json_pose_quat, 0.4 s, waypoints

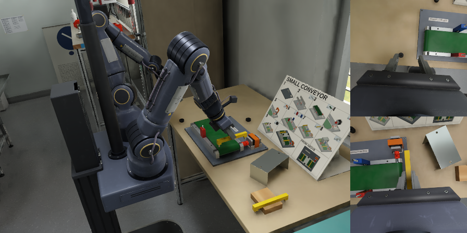R 427 -132 136, 48 0 -88, 0 -100 0, 13. L 341 271 173, 47 -1 -88, -1 -100 0, 54. Base. Camera -58 -1027 789, 24 85 -47, 94 -33 -11
{"right": {"position": [0.427, -0.132, 0.136], "rotation": [0.002, 0.969, -0.001, 0.245], "gripper": 0.013}, "left": {"position": [0.341, 0.271, 0.173], "rotation": [0.003, 0.971, -0.003, 0.240], "gripper": 0.054}, "base": [0.000, 0.000, 0.000]}

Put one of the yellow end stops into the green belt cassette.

{"right": {"position": [0.432, -0.051, 0.112], "rotation": [0.000, 0.969, -0.001, 0.246], "gripper": 0.000}}
